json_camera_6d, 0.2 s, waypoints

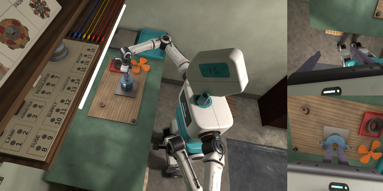R -134 -142 1385, -6 53 84, 17 -83 54, 19. L 127 353 1000, -6 54 84, -9 -84 53, 128. Base. Camera 2103, 6 -54 -84
{"right": {"position": [-0.134, -0.142, 1.385], "rotation": [-0.983, -0.177, 0.043, 0.172, -0.826, 0.536], "gripper": 0.019}, "left": {"position": [0.127, 0.353, 1.000], "rotation": [-0.994, 0.046, -0.102, -0.094, -0.842, 0.531], "gripper": 0.128}, "base": [0.000, 0.000, 0.000]}

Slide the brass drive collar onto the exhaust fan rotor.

{"right": {"position": [-0.134, -0.139, 1.389], "rotation": [-0.983, -0.177, 0.044, 0.173, -0.825, 0.538], "gripper": 0.000}, "left": {"position": [0.128, 0.353, 1.000], "rotation": [-0.994, 0.046, -0.102, -0.094, -0.842, 0.531], "gripper": 0.128}, "base": [0.000, 0.000, 0.000]}
